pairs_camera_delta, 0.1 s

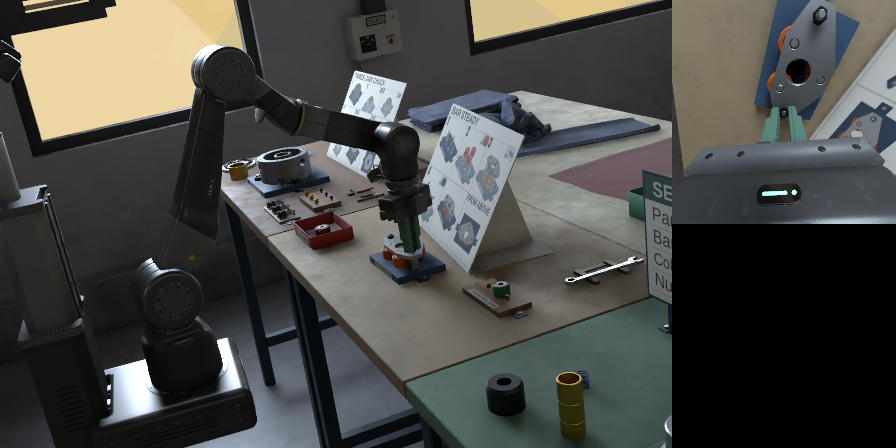R 159 45 1708, 17 93 33, 72 -34 61, 12. Base. Camera 697, -17 -93 -33

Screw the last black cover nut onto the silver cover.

position x=+0 y=+0 z=+0 rotation rx=+4.5 ry=+25.1 rz=+8.9 grip=-12 | base forward=+0 left=+0 turn_left=+0.0
